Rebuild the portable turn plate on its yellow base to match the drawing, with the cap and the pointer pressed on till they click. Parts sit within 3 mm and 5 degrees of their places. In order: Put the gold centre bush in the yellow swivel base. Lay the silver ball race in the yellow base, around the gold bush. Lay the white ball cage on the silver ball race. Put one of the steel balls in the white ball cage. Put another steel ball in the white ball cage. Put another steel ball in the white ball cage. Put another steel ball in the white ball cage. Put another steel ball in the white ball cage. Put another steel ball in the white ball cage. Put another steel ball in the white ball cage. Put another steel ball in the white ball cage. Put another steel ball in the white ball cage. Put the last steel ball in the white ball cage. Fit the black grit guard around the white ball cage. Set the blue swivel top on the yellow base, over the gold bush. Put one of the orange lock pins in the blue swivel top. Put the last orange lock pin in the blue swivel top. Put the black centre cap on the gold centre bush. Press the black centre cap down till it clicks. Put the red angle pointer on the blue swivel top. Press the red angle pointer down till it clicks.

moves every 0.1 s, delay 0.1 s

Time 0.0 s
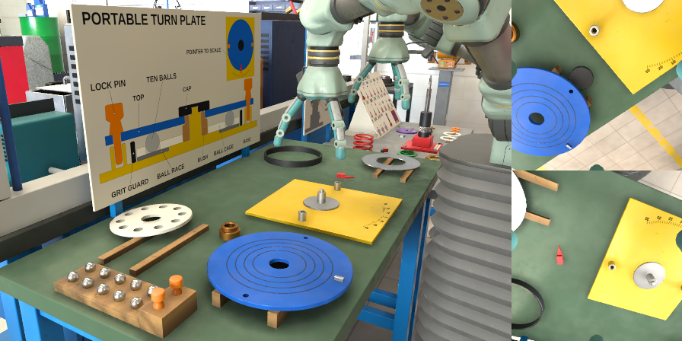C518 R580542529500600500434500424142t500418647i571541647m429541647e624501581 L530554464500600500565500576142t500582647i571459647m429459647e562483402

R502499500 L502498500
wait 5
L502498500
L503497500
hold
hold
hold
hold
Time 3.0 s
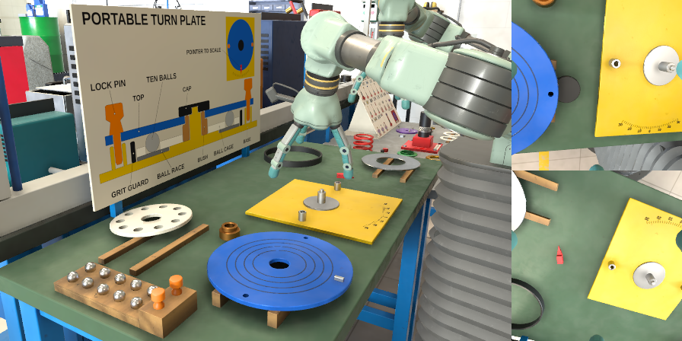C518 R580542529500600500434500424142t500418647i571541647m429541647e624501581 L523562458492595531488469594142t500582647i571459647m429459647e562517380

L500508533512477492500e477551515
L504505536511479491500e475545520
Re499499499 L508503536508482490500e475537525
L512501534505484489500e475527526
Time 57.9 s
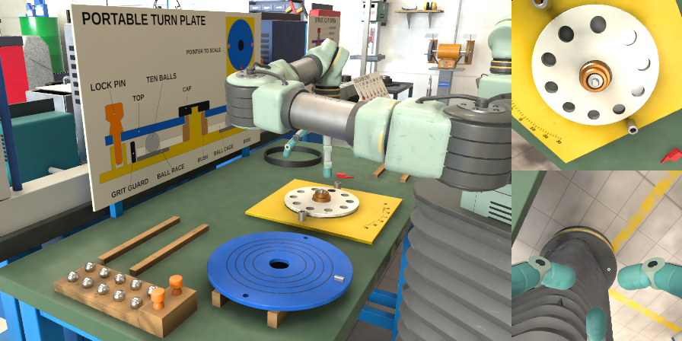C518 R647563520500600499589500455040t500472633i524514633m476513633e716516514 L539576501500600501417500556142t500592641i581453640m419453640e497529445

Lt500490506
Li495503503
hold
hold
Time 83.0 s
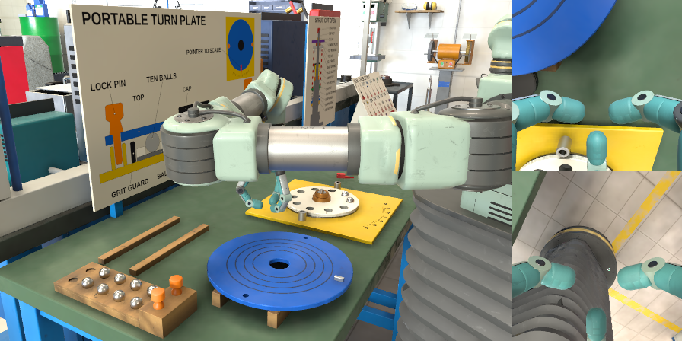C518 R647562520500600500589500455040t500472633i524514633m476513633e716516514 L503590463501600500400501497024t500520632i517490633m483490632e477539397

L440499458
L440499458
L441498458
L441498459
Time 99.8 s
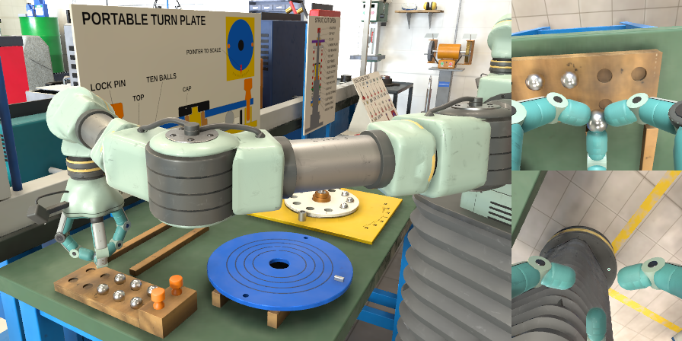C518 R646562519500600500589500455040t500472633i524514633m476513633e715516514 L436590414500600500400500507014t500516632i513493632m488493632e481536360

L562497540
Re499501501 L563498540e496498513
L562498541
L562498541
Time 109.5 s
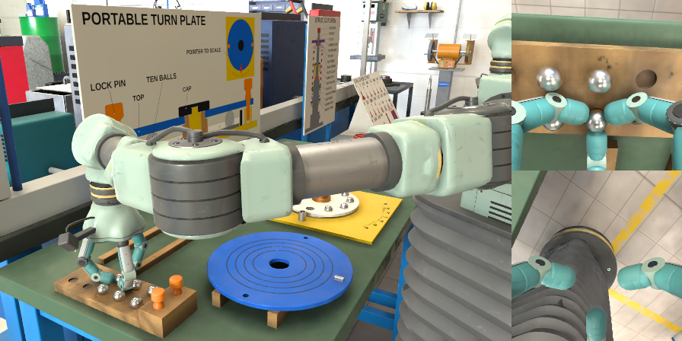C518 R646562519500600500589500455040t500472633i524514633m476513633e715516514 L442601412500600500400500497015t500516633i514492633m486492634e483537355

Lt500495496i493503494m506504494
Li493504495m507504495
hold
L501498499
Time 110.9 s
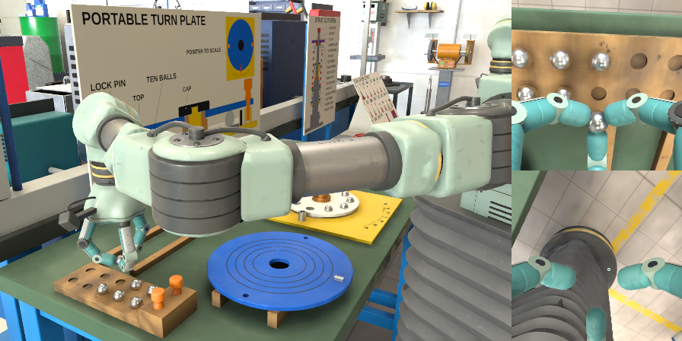C518 R646562519500600500589500455040t500472633i524514633m476513633e715516514 L444592414500600501400500498014t500516632i513493632m487493632e483536355

L553494543500507500500
L555497544500507499500
Re499501501 L555498545500507499500e491500530
L555498545500507499500e490500534
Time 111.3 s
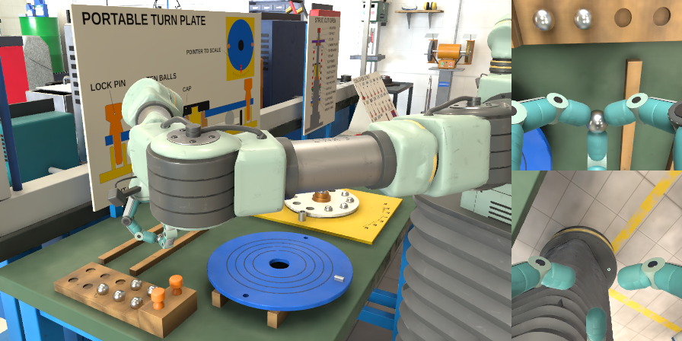C518 R646562520500600500589500455040t500472633i524514633m476513633e715516514 L459589427500600500400500505014t500516632i513493632m487493632e481536360

L555498545500508500500e490499539
L555499544500508500500
L555499544500507500500
L555499544500507499500
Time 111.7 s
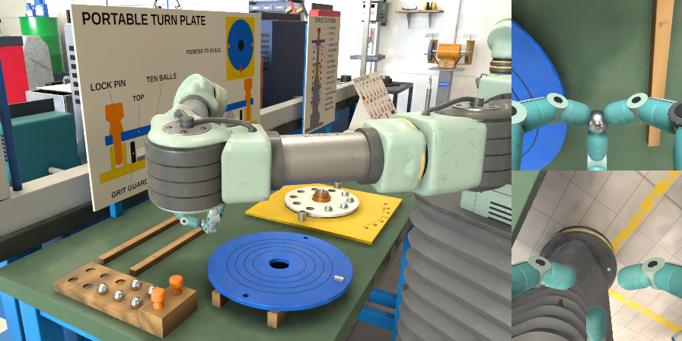C518 R646562519500600500589500455040t500472633i524514633m476513633e715517514 L476589442500600500401500513014t500516632i513493632m487493632e478536371

L555499545500507499500
L555499545500508500500
L555498545500508500500
L555498545501508500500
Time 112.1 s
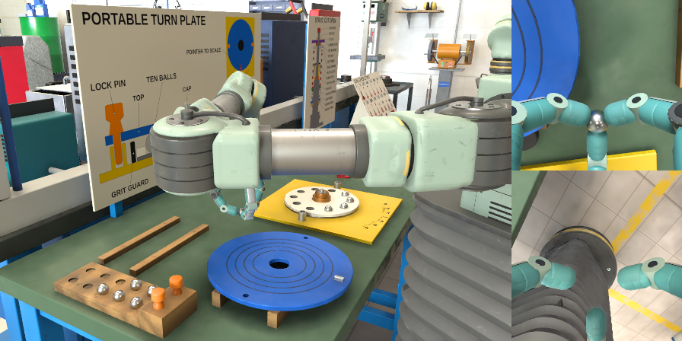C518 R646562520500600500589500455040t500472633i524514633m476513633e715517514 L494589456500600500402500521014t500516632i513493632m487493632e477537388

L555498544501507499500
L555499544501507499500
L555499544500507500500
L554500544500507500500
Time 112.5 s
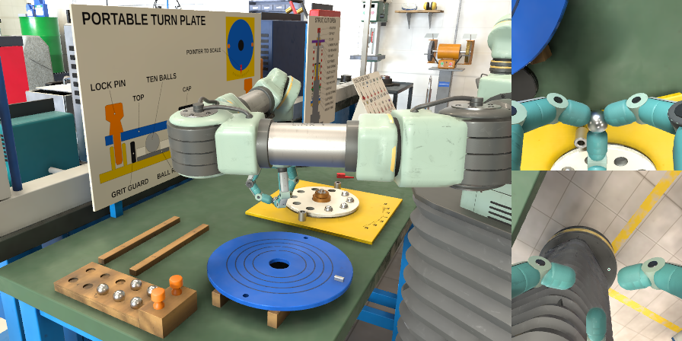C518 R647563520500600500589500455040t500472633i524514633m476513633e715517514 L511589471501600500404501529014t500516632i513493632m487493632e479539409

L550503541500507500500
L538512530
L524522518501503500500
L511524508
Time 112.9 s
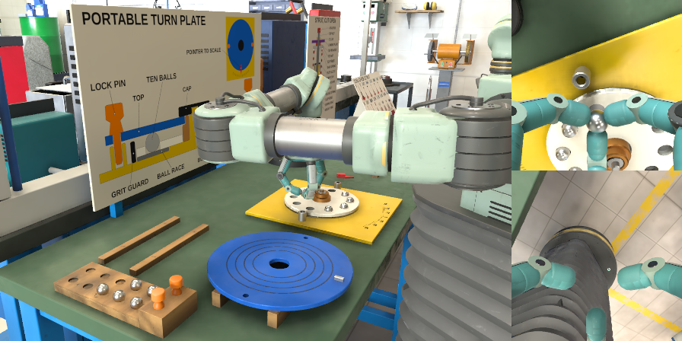C518 R647563520500600499589500455040t500472633i524514633m476513633e715517514 L529592485500600499407501536014t500516632i513493632m487493632e487541430

L504521502t500497498i496503497m504503497
L501513499t500499499i498501499m502501499
Lt500501500i501500500m499500500
L500502499t500502500i502499500m498499500
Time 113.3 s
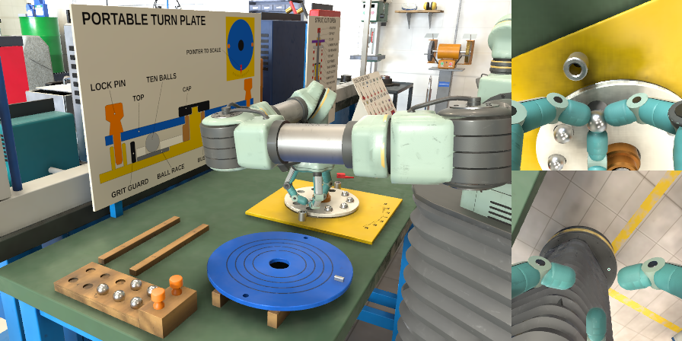C518 R647563520500600500589500455040t500472633i524514633m476513633e716517514 L530598486500600500407500537015t500516632i513493632m487493632e488545431

Lt500503500i503498500m497498500
hold
hold
Li501499500m499499500
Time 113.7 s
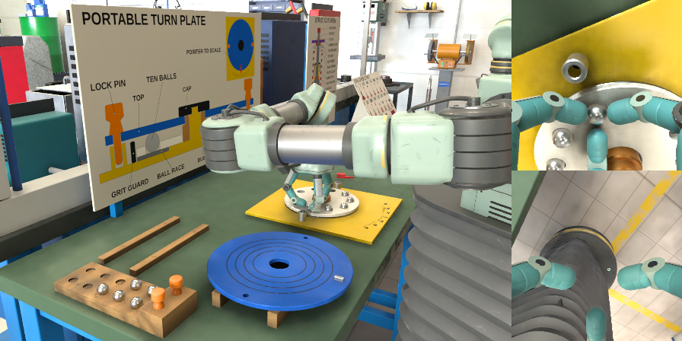C518 R647563520500600500589500455040t500472633i524514633m476513633e716517514 L530599486500600500407500537021t500519632i516491632m484491632e487545431

Lm499499500
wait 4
L499499498
hold
L499499498
hold
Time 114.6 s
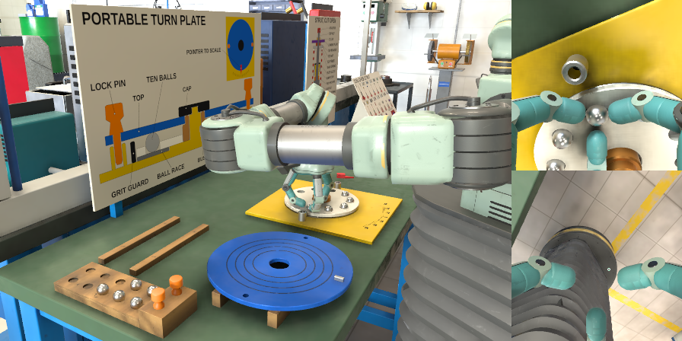C518 R647563520500600499589500455040t500472633i524514633m476513633e715517514 L530599486500600500407500537023t500520632i517490632m483490632e487545430

hold
L500491499
L498483498
L491475492
L482472483500499500500
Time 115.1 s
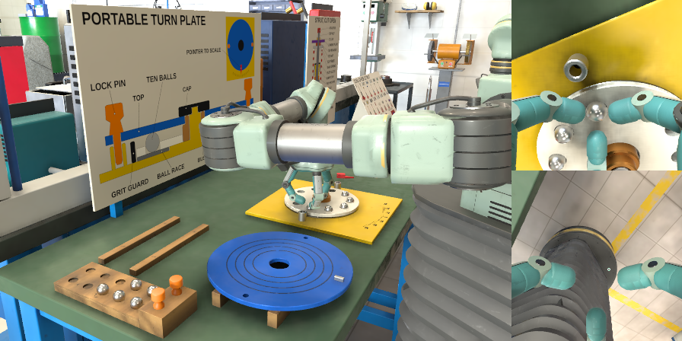C518 R647563520500600499589500455040t500472633i524514633m476513633e715517514 L530596486500600500407500537023t500520632i517490632m483490632e487544430

L469478470500497500500
L457486460500495500500
L449494453500495499500
L446497451500495499500
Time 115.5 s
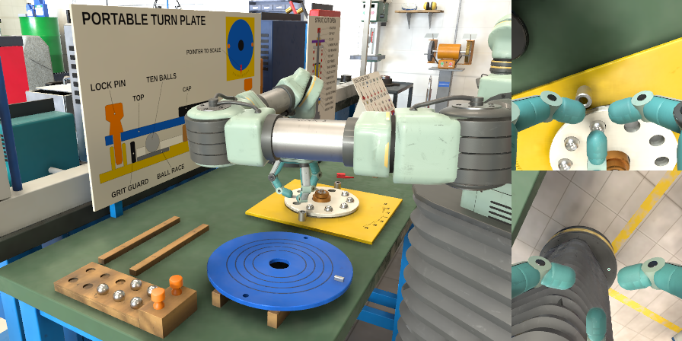C518 R647563520500600499589500455040t500472633i524514633m476513633e716517514 L518590475500600500406500533023t500520632i517490632m483490632e481539415

L445499450500495500500
L446499450499495500500
L446499450499495500500
L446499450500494500500
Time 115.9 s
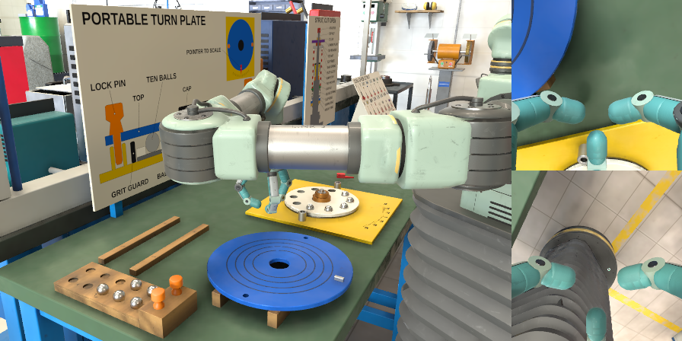C518 R647562519500600500589500455040t500472633i524514633m476513633e716517514 L502590462501600500404501529023t500520632i517490632m483490632e477538398

L446499450500494501500
L446499450500494501500
L446499450500495501500
L446499450500495500500
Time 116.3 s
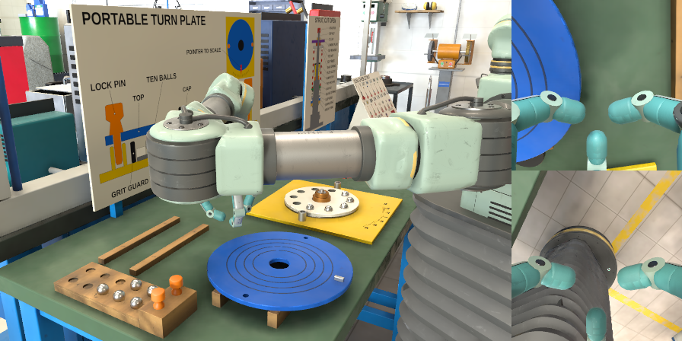C518 R646562519500600500589500455040t500472633i524514633m476513633e715517514 L484590446501600500403501523023t500520632i517490632m483490632e477537378

L446499450500495500500
L447499450499495500500
L447498450499495501500
L447498450500494501500
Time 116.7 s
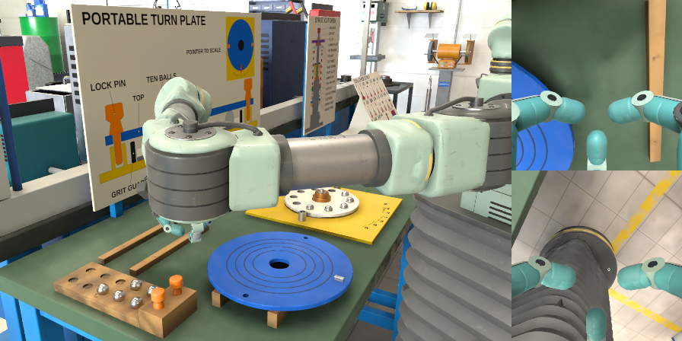C518 R646562519500600500589500455040t500472633i524514633m476513633e715517514 L467590431501600500402501517023t500520632i517490632m483490632e480536363

L446498450500494501500
L447499451500494501500
L450499454500495501500
L455501458500496501500
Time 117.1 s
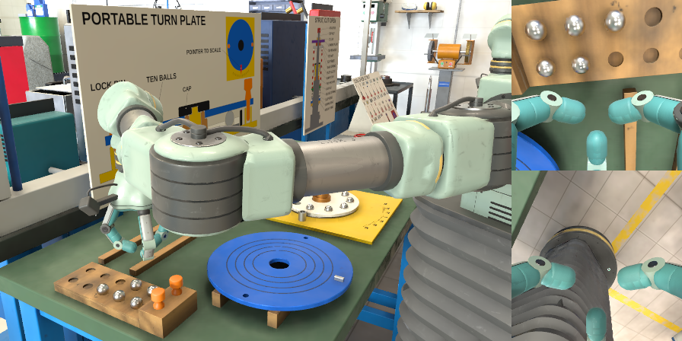C518 R646562519500600500589500455040t500472633i524514633m476513633e715517514 L449590415501600501401501511023t500520632i517490632m483490632e483536354

L465504467500497501500
L477507477
L488505487
L495503494499499500500
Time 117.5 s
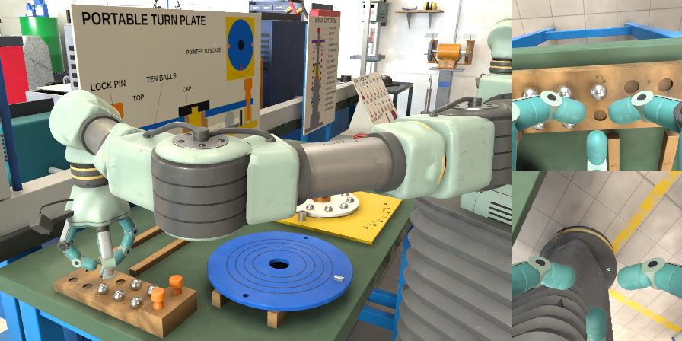C518 R646562519500600500589500455040t500472633i524514633m476513633e715517514 L438592405501600501400501508023t500520632i517490632m483490632e484536352

hold
hold
hold
hold
hold
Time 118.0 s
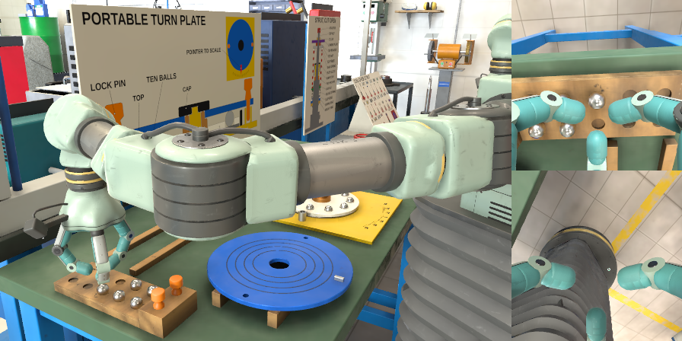C518 R646562519500600500589500455040t500472633i524514633m476513633e715517514 L437592404501600500400501507023t500520632i517490632m483490632e484536352

hold
L502497501
L503497501
hold
L502498500
hold
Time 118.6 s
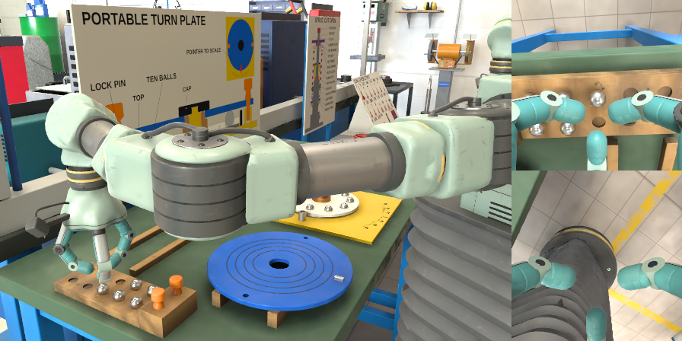C518 R646562519500600500589500455040t500472633i524514633m476513633e715517514 L437592405501600500400501507023t500520632i517490632m483490632e484536353

hold
L501503499
L501509499
L501516499
L500520499
L500520500
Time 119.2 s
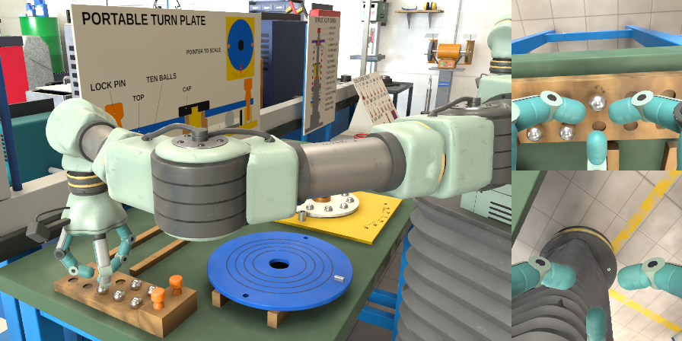C518 R646562519500600500589500455040t500472633i524514633m476513633e715517514 L437595405501600500400501507023t500520632i517490632m483490632e484536352

L501516500
L501510500
hold
hold
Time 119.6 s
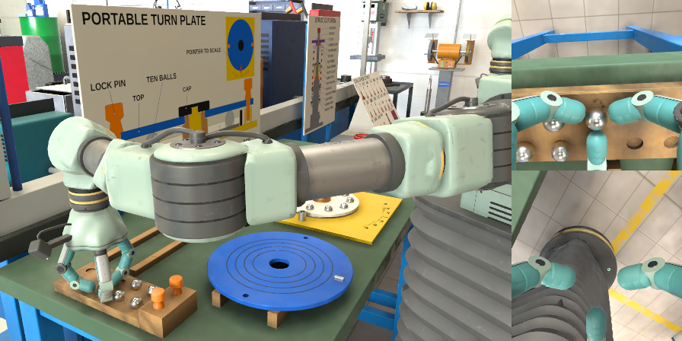C518 R646562519500600500589500455040t500472633i524514633m476513633e715517514 L437601405501600500400501507023t500520632i517490632m483490632e484537353

Lt500496500i497502500m503502500
Lt500495501i496502501m504502501
hold
Lt500496500i496502500m504502500
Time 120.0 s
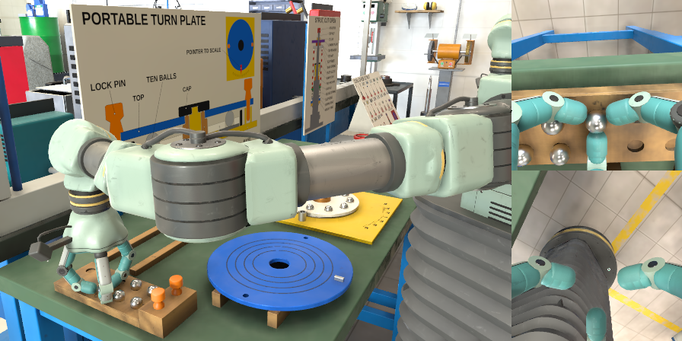C518 R646562519500600500589500455040t500472633i524514633m476513633e715517514 L437601405501600500400501507018t500516632i515492632m485491632e484537353

Lt500500499i498501498m502501498
Lt500498497i496502496m504503496
Lt500496497i493504495m507504495
hold
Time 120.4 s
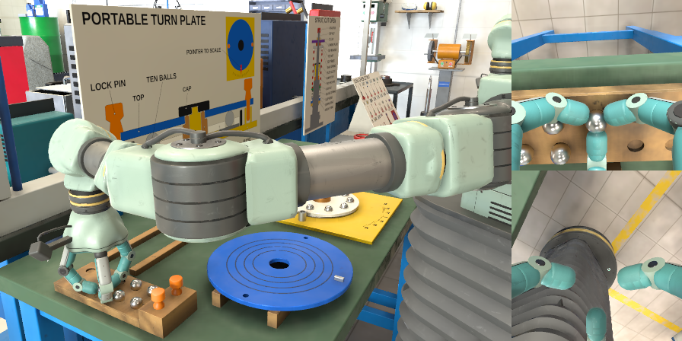C518 R646562519500600500589500455040t500472633i524514633m476513633e715517514 L437601405501600500400501507015t500515632i514492632m486492632e484537353

hold
hold
L501491500
L502483500
L505470503
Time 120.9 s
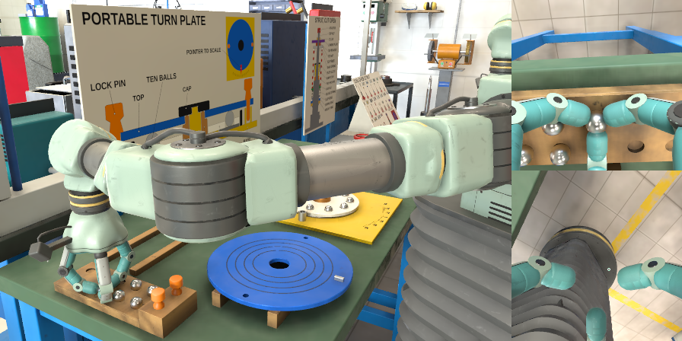C518 R646562519500600500589500455040t500472633i524514633m476513633e715517514 L437601405501600500400501507014t500515632i513493632m487493632e484537353

L510463509
L523468523500501500500
L536479537
L547490547500502500500
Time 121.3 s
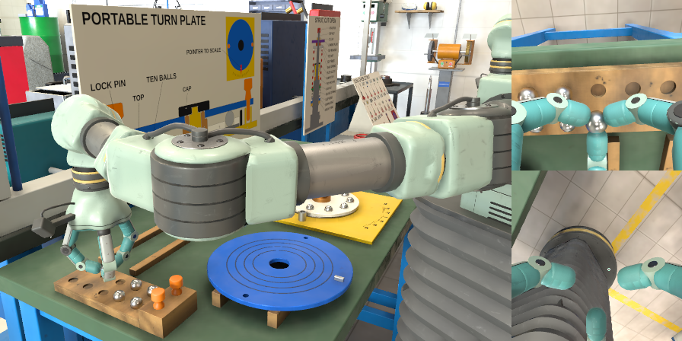C518 R646562519500600500589500455040t500472633i524514633m476513633e715517514 L439592407501600500400501507014t500515632i513493632m487493632e484536353

L551495552
Re499501501 L553498553500502500500e491500526
L553499553e489500531
L553498553501502500500e489499536
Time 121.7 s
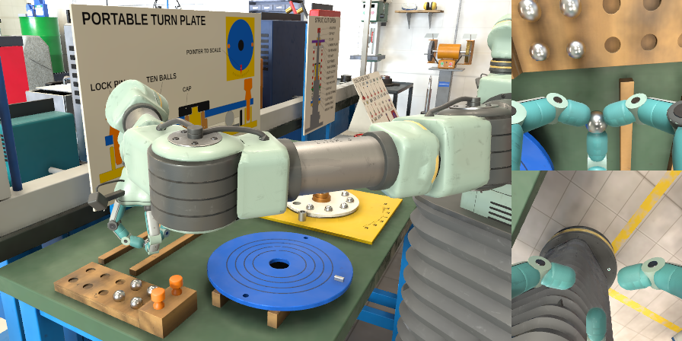C518 R646562519500600500589500455040t500472633i524514633m476513633e715517514 L454590423500600500400500509014t500515632i513493632m487493632e482536358

L553498553501502500500
L553498553
L552499554500502499500
L552499554500502499500
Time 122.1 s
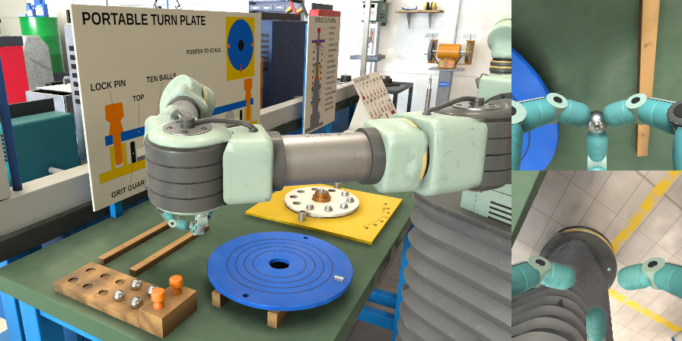C518 R646562519500600500589500455040t500472633i524514633m476513633e715517514 L473589442500600500401500511014t500515632i513493632m487493632e478536374

L552499553500502499500
L553498553500502500500
L553498553500502500500
L553498553501502500500
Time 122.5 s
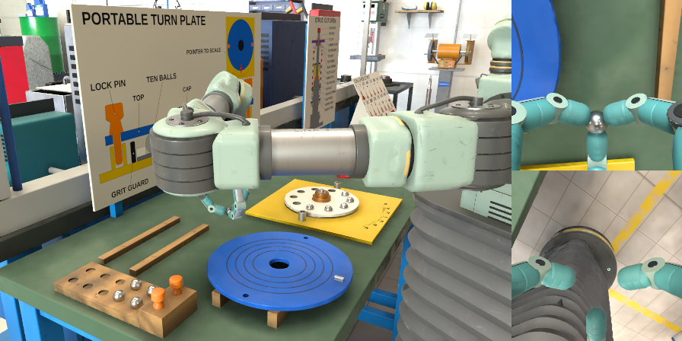C518 R646563520500600500589500455040t500472633i524514633m476513633e715517514 L490590460500600500401500513014t500515632i513493632m487493632e477538393

L553499553501502500500
L552499553
L552499553500502500500
L552499552
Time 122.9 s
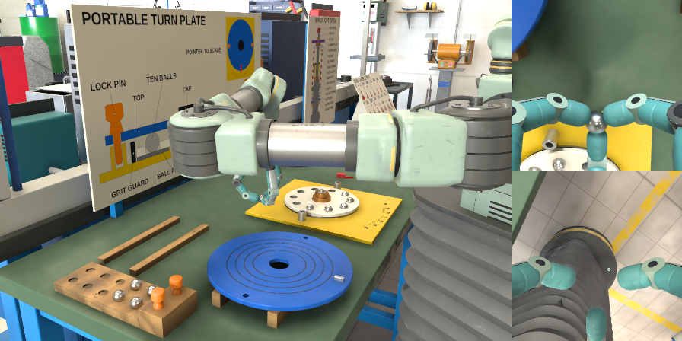C518 R647563520500600500589500455040t500472633i524514633m476513633e715517514 L504590475500600500401500515014t500515632i513493632m487493632e479539409

L549502550500502500500
L538511538
L526521525
L513525512
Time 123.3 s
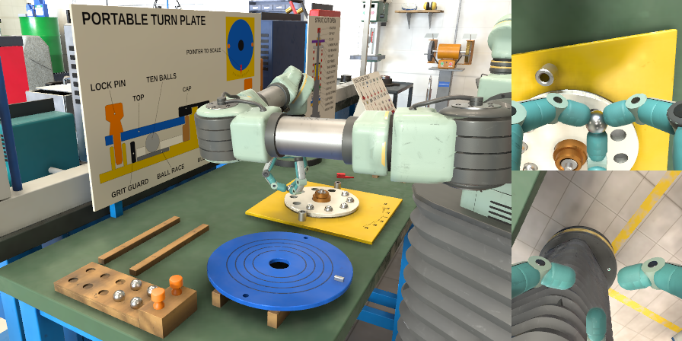C518 R647563520500600500589500455040t500472633i524514633m476513633e715517514 L520591491500600499401500517014t500515632i513493632m487493632e487540430

L505522504t500497498i496503498m504502498
L501514501t500499499i499501499m502501499
Lt500501500i501500500m499500500
Lt500502500i502499500m498499500
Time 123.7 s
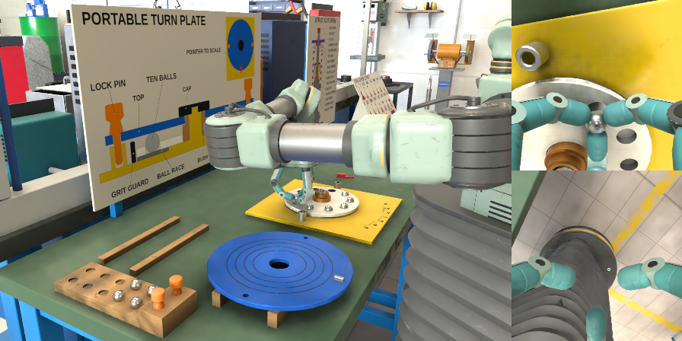C518 R647563520500600500589500455040t500472633i524514633m476513633e716517514 L523598494500600500401500517015t500515632i514493632m486493632e489545433

Lt500503500i502498500m497498500
hold
L500499498t500502500i502499500
Lt500502500i501499500
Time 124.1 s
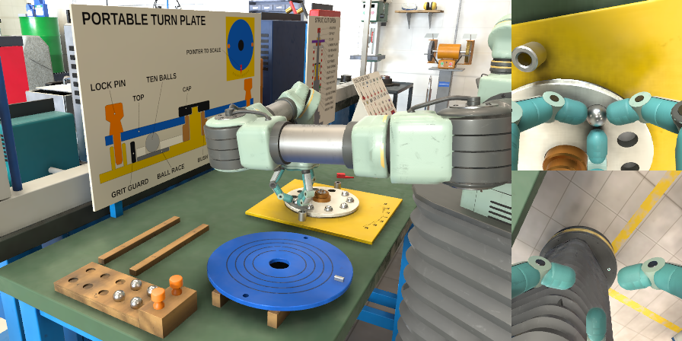C518 R647563520500600500589500455040t500472633i524514633m476513633e716517514 L523599494500600500401500517021t500518632i516491632m483491632e489546433

Li501499500
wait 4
L499499499
L499499498
hold
L499499498
hold
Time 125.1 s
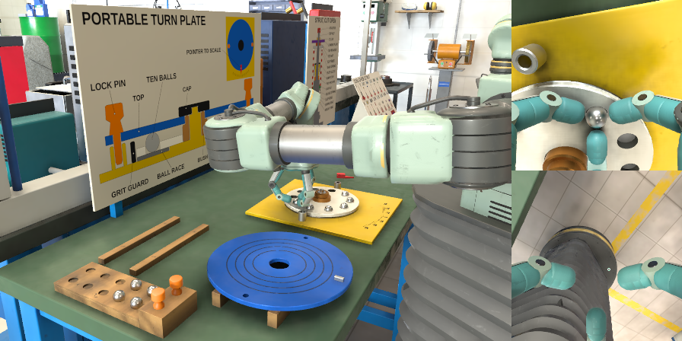C518 R647563520500600499589500455040t500472633i524514633m476513633e715517514 L523599494500600500401500517023t500520632i517490632m483490632e489546433

hold
L500491499
L500483498
L494474491
L486471481500499500500
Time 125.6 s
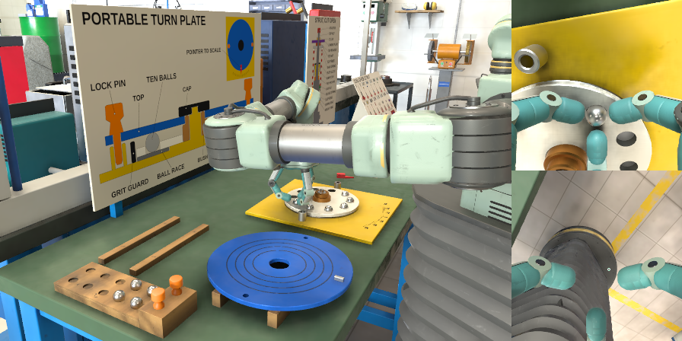C518 R647563520500600499589500455040t500472633i524514633m476513633e715517514 L523597494500600500401500517023t500520632i517490632m483490632e489544433

L473477466500498500500
L462486454500497500500
L455494446500496499500
L453498443500496499500
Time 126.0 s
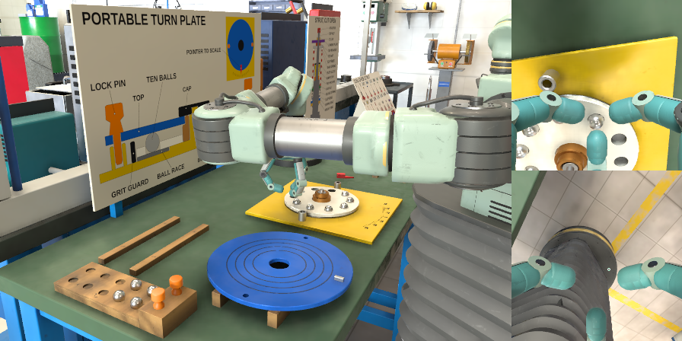C518 R647563520500600499589500455040t500472633i524514633m476513633e716517514 L514590484500600500401500515023t500520632i517490632m483490632e482539418

L452499442500496500500
L453499442500496500500
L453499442500496500500
L453499442500496500500
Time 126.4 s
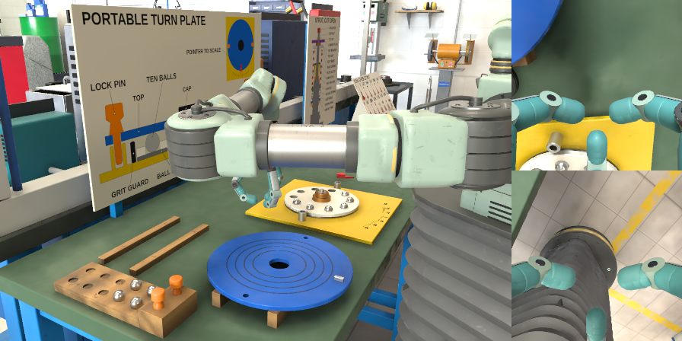C518 R647562519500600500589500455040t500472633i524514633m476513633e716517514 L500590468501600501401501511023t500520632i517490632m483490632e478539401

L453499442499496500500
L453499442499496500500
L453499442500496501500
L453499442500496501500
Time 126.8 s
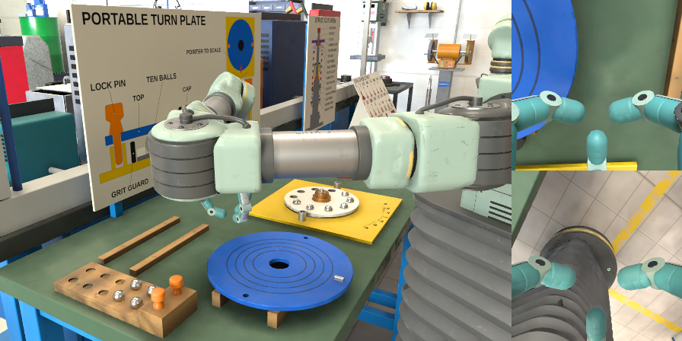C518 R647562519500600500589500455040t500472633i524514633m476513633e715517514 L485590450501600500400501507023t500520632i517490632m483490632e477538380

L453499442500496501500
L453499442500496500500
L453498442500496500500
L453498443500496500500
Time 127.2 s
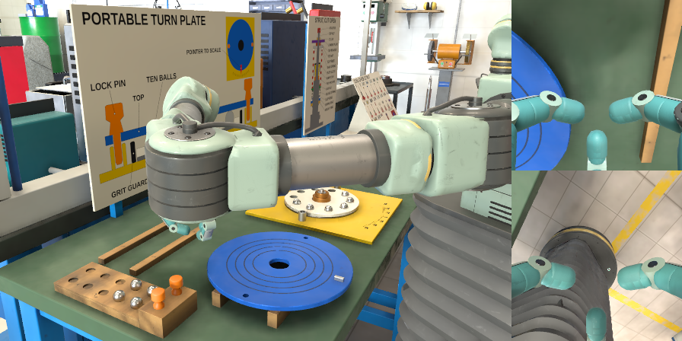C518 R646562519500600500589500455040t500472633i524514633m476513633e715517514 L469590432501600501400501502023t500520632i517490632m483490632e481536362

L456499446
L460501451499497501500
L470504461499497501500
L479507472
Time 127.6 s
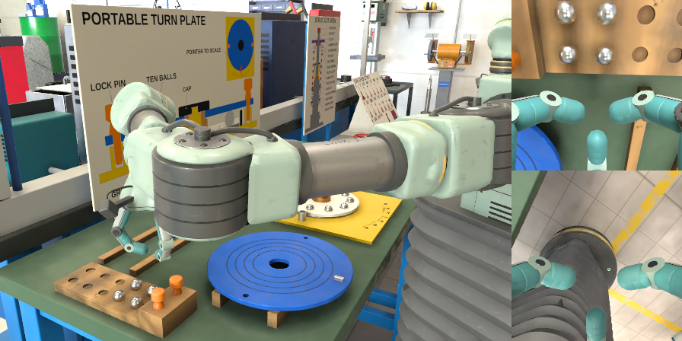C518 R646562519500600500589500455040t500472633i524514633m476513633e715517514 L455590415501600501400501499023t500520632i517490632m483490632e485535351

L489506485
hold
L499500497
hold
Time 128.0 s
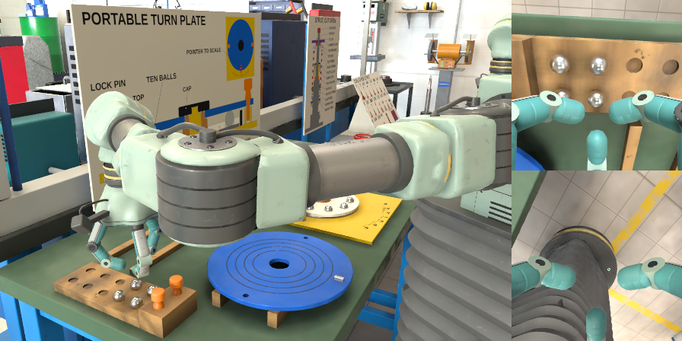C518 R646562519500600500589500455040t500472633i524514633m476513633e715517514 L449592408501600500400501497023t500520632i517490632m483490632e486535348

hold
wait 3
L503498501
hold
hold
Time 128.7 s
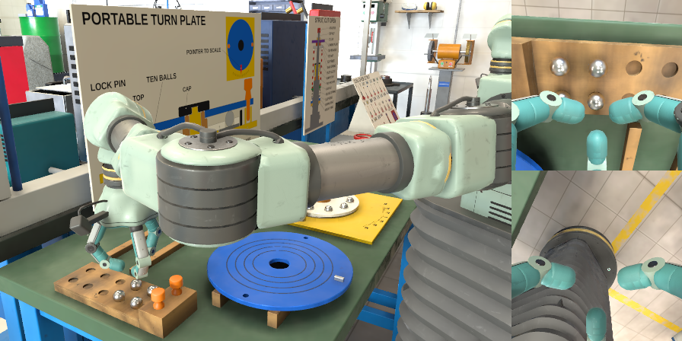C518 R646562519500600500589500455040t500472633i524514633m476513633e715517514 L449592407501600500400501496023t500520632i517490632m483490632e486535348

hold
hold
L501503500
L501509500
L501516500
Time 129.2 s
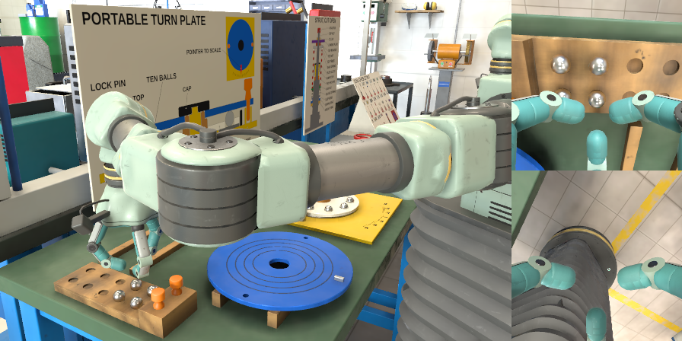C518 R646562519500600500589500455040t500472633i524514633m476513633e715517514 L449592408500600500400500497023t500520632i517490632m483490632e486535348

L501520499
L501519499
L501516499
L501510499
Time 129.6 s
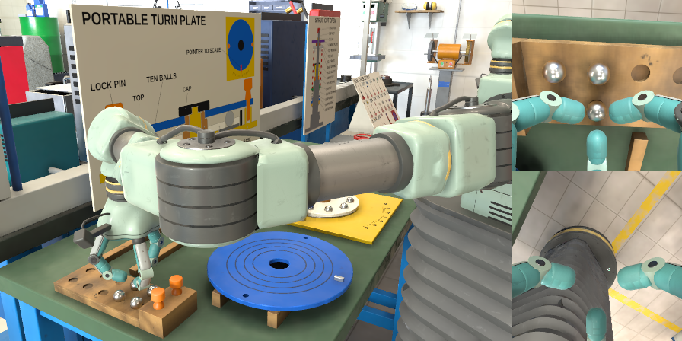C518 R646562519500600500589500455040t500472633i524514633m476513633e715517514 L449598408501600500400501497023t500520632i517490632m483490632e486536348

hold
hold
Lt500496500i497502500m503502500
Lt500495500i496502500m504502500
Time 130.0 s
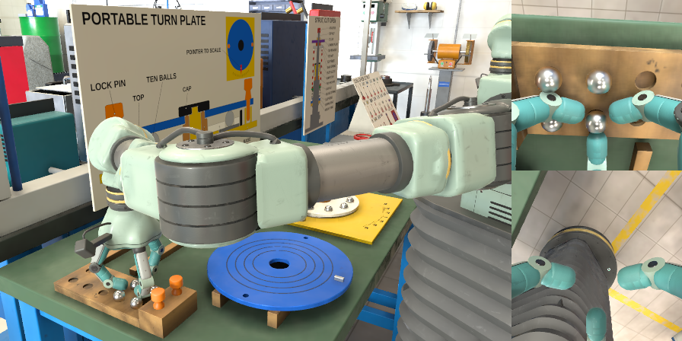C518 R646562519500600500589500455040t500472633i524514633m476513633e715517514 L449601408501600500400501497023t500520632i517490632m483490632e486536348

Li496502500
Lt500496500i496502500m504502500
Lt500501500i499501499m501501499
L501499500t500499498i497502497m504502497
